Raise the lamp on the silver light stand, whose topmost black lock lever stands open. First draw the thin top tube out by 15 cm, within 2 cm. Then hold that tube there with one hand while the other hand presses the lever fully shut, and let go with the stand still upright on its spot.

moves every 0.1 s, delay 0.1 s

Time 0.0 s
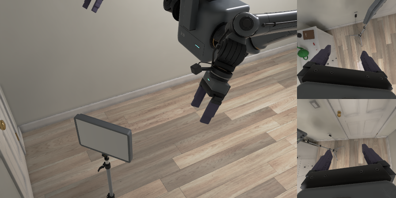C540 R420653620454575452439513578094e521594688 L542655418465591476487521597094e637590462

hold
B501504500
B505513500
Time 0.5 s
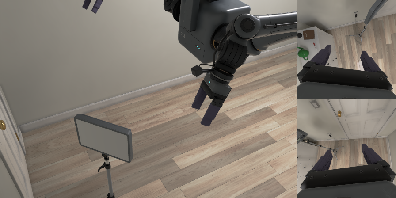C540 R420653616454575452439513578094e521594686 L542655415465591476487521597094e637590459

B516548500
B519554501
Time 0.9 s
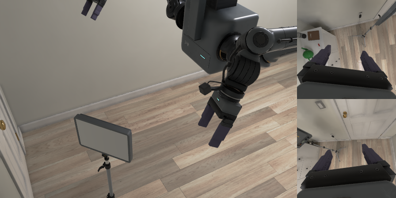C540 R423653593454575452439513578094e524594665 L546655392465591476487521597094e640590439

B518553500
B516547500
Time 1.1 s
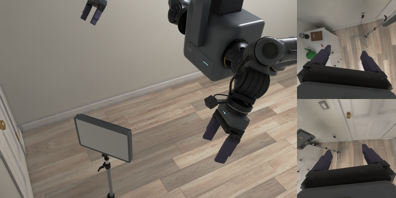C540 R425653580454575452439513578094e525594651 L547655378465591476487521597094e642590425

B513538500
B509527500
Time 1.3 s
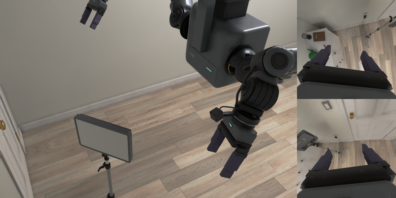C540 R426653569454575452439513578094e527594640 L548655367465591476487521597094e643590414

B505514500
hold
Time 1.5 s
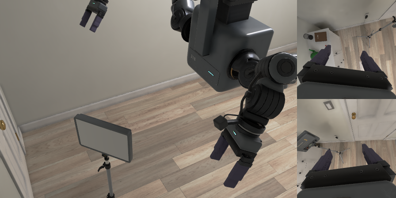C540 R427653563454575452439513578094e528594633 L549655362465591476487521597094e644590407

hold
hold
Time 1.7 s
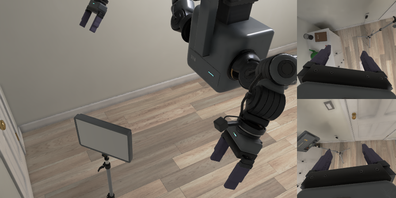C540 R427653564454575452439513578094e528594632 L549655362465591476487521597094e644590406

hold
hold
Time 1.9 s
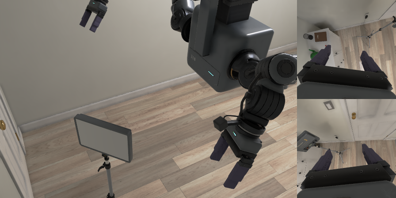C540 R427653564454575452439513578094e528594632 L549655362465591476487521597094e644590406

hold
R503508490498499502500 L493506504504501503500
R507517479497498503500 L486512508507502506500
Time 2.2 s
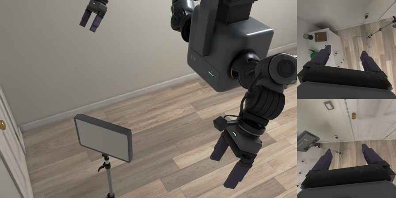C540 R427653564454575452439513578094e528594632 L549655362465591476487521597094e644590406

R510525471496497504500 L480517511510504508500
R511530465494496506500 L475521514513505510500
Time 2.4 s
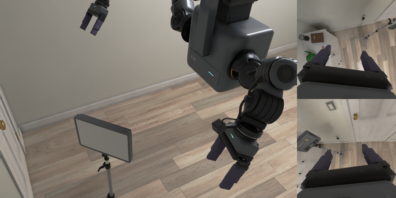C540 R428657559453573449437513577094e527596633 L546658364461590481487515598094e645593403

R512532462494495507500 L472523515513505511500
R512531462494496506500 L472523516513506511500
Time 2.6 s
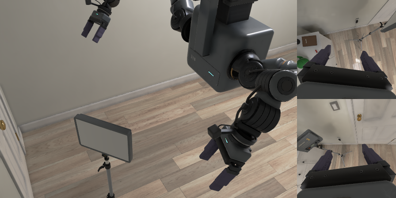C540 R431664552452568445435514574094e524601636 L541662367454588491491505599094e645599398

R512531463494496506500 L471523516513507510500
R512532462494496506500 L470524516512508510500
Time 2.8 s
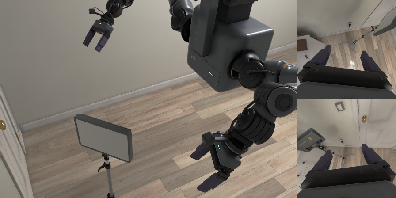C540 R433671543451564441431514571094e519607637 L534668370447584502495494600094e644606393

R512531462493496506500 L470526517512508511500
R513531463493495506500 L469526517512509511500
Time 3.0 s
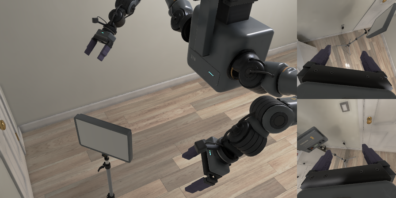C540 R436678535450558436429514569094e513614638 L528673374441580513502485599094e642613387

R513531463494495506500 L468527518510510510500
R512532462494496506500 L467528518509510510500
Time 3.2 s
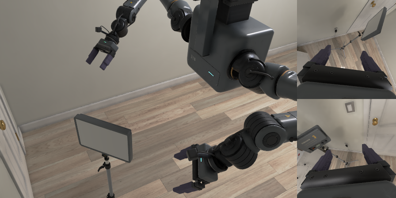C540 R439685526450553431425514565094e507624638 L521679378436573525510476597094e639620383

R513532462494496506500 L467530519509512510500
R513531463494496506500 L466531519508513510500
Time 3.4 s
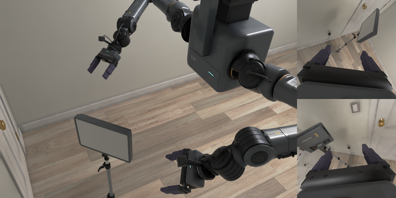C540 R442692518450547427423513562094e501638638 L513685382433566535520470593094e634629378

R513531463494496506500 L465531519506513509500
R513531463494496506500 L466532519504514508500
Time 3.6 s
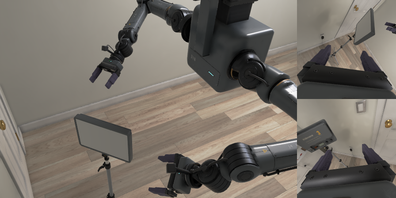C540 R445699510450541424420512559094e498653635 L506692386433558546532466589094e627642374

R513531463494496507500 L466532519501515507500
R513531463494495507500 L467532519500515507500
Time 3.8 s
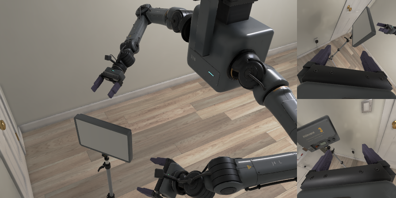C540 R447706501451536421418511556094e497668631 L498699390435552555543466584094e618656372

R513531463494495506500 L468532519498516507500
R514532463494496506500 L469532518496516506500
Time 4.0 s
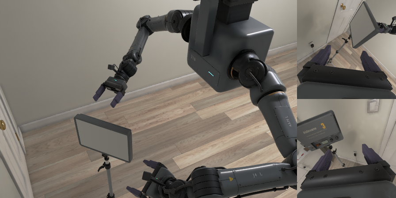C540 R450712493452529417416510553094e499681625 L491706394439548563554468578094e607666372

R514531463494496506500 L470530516494516506500
R514531463494496506500 L472529515493515506500
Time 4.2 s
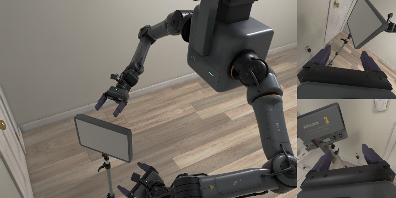C540 R453719485453523415414508550094e501693618 L484713399445547569565473571094e595671373

R513531464494496506500 L474528514492515506500
R513532464494495506500 L475527513492515506500
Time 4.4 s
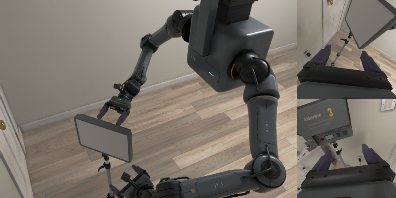C540 R456726477455517412412506547094e504702611 L477720402451548573575480564094e583673375

R513531464494495506500 L476526512491514506500
R513529465494496506500 L478524511491513505500
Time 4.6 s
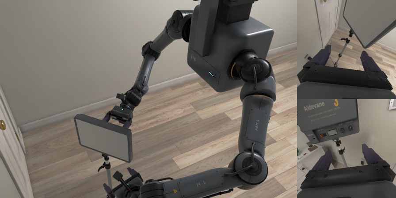C540 R459734468458511410410504543094e506708603 L472726405457550575582487555094e571672378

R512525470495497505500 L482520509492510504500e463487513
R508519478496498503500 L487514506493508504500e476487509
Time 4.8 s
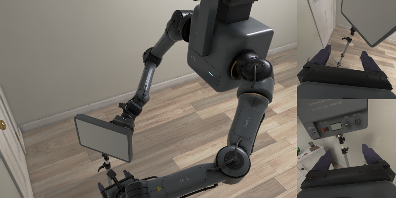C540 R462740461460505408408502540094e508714594 L467731407463554576588494547094e560671381

R505510489498498502500 L494508502e488493505
R502503497 Le497498501
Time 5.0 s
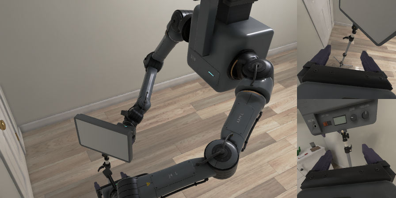C540 R464744456461501408408501539094e509717588 L464734409466556576590498543094e554668384

hold
hold
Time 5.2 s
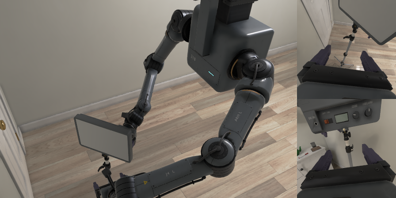C540 R465745454462499407407500538094e509717587 L463735409467557575591500541094e553667384

R493500487500501499467
R487500473500501499460
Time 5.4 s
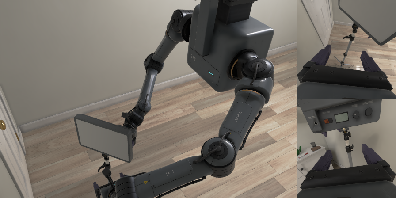C540 R465745454463500407407500537094e509717587 L463735409467557575591500541094e553667384

R484499463500501500460
R483500462501501500460
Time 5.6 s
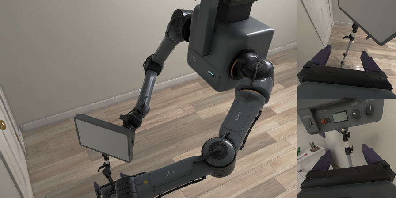C540 R462745449462500408408500538090e508718581 L464735409467557575591500541094e553667384

R486501469501500500464 L500500501
R489500477
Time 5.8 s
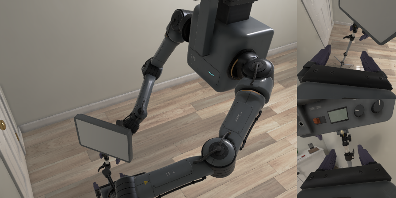C540 R458745440461500408408500539061e506719572 L463735409466557575591500541094e554667384

R494500485
R497500492
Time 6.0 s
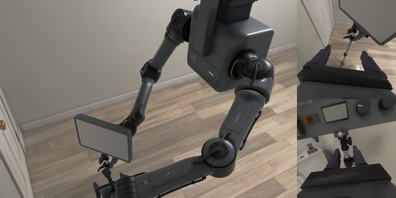C540 R456745435461500408408500539040e505718567 L463735409466557575591500541094e553667384

R499500497
hold
